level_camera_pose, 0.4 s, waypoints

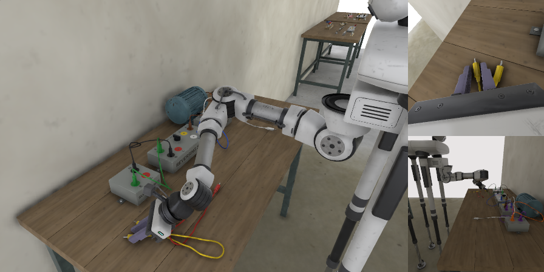R -192 626 504, -77 63 -3, -4 0 100, 21. Base. Camera 646, 0 52 86, 100 0 0
R452657376423563497496500600021 B500500500

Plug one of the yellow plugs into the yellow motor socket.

R452657376423564497496500600000
